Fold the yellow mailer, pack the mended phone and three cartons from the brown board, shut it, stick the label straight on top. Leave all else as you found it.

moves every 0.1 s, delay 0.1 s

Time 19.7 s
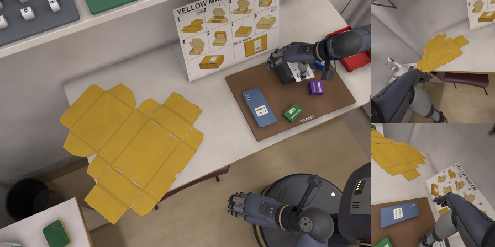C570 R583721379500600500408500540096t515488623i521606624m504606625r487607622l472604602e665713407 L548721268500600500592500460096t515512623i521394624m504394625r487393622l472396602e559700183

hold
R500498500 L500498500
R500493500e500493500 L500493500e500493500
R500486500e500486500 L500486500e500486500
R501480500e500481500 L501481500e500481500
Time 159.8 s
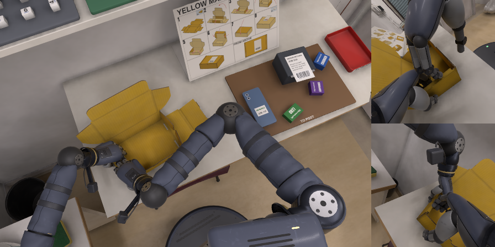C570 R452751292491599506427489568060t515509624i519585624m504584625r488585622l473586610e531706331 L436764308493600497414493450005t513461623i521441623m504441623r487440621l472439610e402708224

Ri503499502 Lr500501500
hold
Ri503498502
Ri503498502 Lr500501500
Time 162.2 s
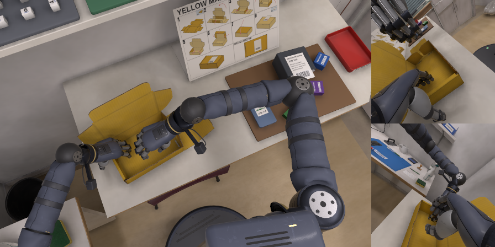C570 R475730312481598490413479456033t515523624i521571625m504571625r488572622l473574609e581697347 L437757310494600497414493450083t515502625i521404626m504405626r487403622l472403606e402706225

R544502540497496505500 L520476516501498498500
R544503540497499505500 L531493525502495497500e507499525
R543504540496500504500 L528512523501495497500e507504520
R543506541496500504500 L518525515501497498500
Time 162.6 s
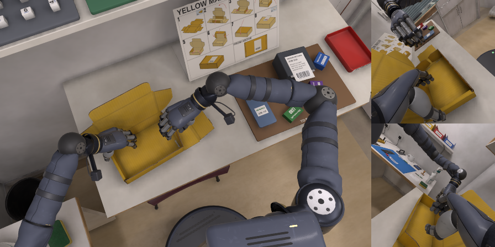C570 R493730329473595484419469450033t515523624i521571625m504571625r488572622l473574609e601703343 L445747316496600498415496447083t515502625i521404626m504405626r487403622l472403606e403703232

R541510539497500505500e528505487 L508533506501498499500
R539515538497499505500e523505488 L502534500
R537522537496499505500e515509490 L499531499
R533529534496500505500e509512492 L500527500
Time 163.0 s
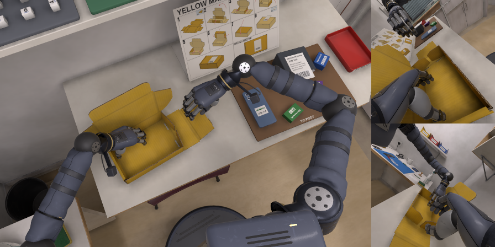C570 R510734346466592479422460452033t515523624i521571625m504571625r488572622l473574609e614706337 L450759320498600498417498444083t515502625i521404626m504405626r487403622l472403606e405708235

R522537524498500504500e502514495 L500521500
R511542513499500502500e497515497 L500515500
R501544503 L500513499m500499500
R497541499 L499516499
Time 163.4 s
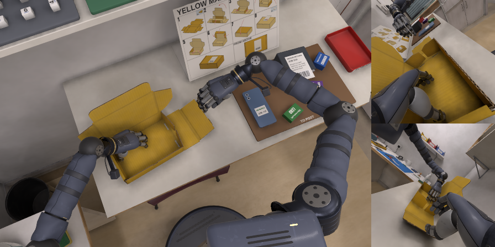C570 R520749357460588475425453453033t515523624i521571625m504571625r488572622l473574609e616712334 L450768321499600499417499444082t515502625i521404626m504406625r487403622l472403606e406712235

R496526500 L498516498m500497501
R498510502
Li499500500m499496502
Lm499495502
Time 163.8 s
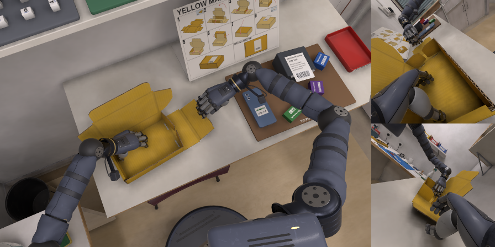C570 R520760357460588475425453453033t515523624i521571625m504571625r488572622l473574609e613717334 L451768321500600501417500444082t515502625i522404626m504406624r487403622l472403606e406713235

Lt500500499
hold
R498501503 Lm499494502
R497502504 Lm499493502
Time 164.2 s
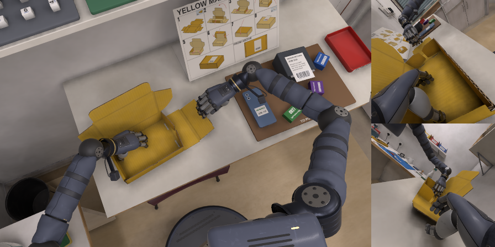C570 R520760356460588475425453453033t515523624i521571625m504571625r488572622l473574609e614717334 L451768321500600502417501444082t515503624i521404626m504406624r487403622l472403606e406713234

Li499500499
hold
Lt500499501m499492502
hold
R498502502 Li501500501m499491502
